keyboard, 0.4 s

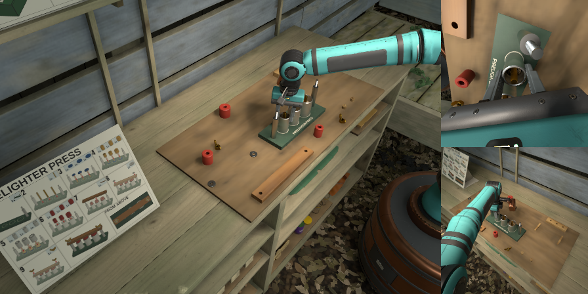R 238 869 1035, 0 100 0, -97 0 22, 41. Camera 960, 0 70 71, 100 0 0

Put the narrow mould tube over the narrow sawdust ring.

> s1 z13
